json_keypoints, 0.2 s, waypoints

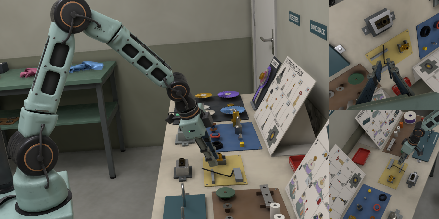R 548 80 76, 37 11 -92, 47 83 29, 19. Base. Camera 131 -1048 646, 23 92 -31, 96 -27 -10
{"arm": {"points": [504.0, 66.7, 187.0, 538.6, 63.8, 70.5, 557.3, 96.6, 81.8]}, "base": [0.0, 0.0, 0.000]}

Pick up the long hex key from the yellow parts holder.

{"arm": {"points": [511.7, 38.1, 171.6, 542.2, 57.6, 55.1, 568.0, 87.1, 75.2]}, "base": [-0.1, 0.0, 0.000]}
